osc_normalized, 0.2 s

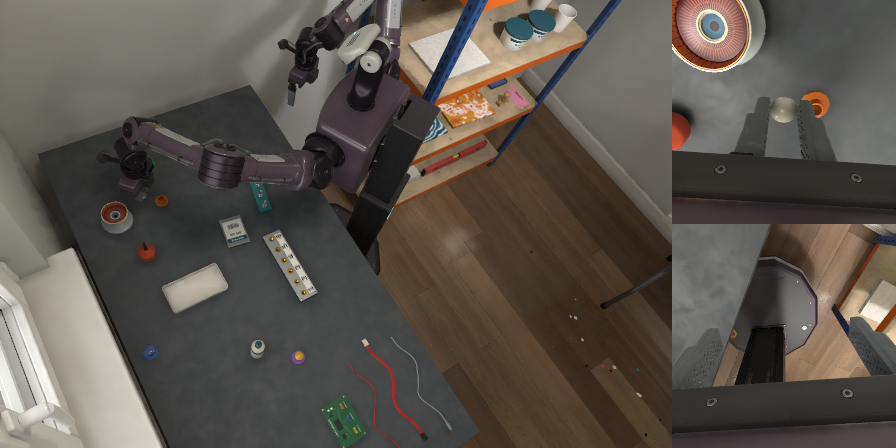R 285 -112 186, 0 0 -100, 0 -100 0, 110. L 496 444 94, 0 1 -100, 21 -98 -1, 24. Base. Camera -180 996 1489, 9 -49 -87, -87 -47 18

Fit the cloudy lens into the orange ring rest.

[0.000, 0.000, 0.000, 0.000, 0.000, 0.000, -1.00, -0.090, -0.186, -0.051, -0.006, 0.006, 0.048, 0.59, 0.000, 0.000, 0.000]
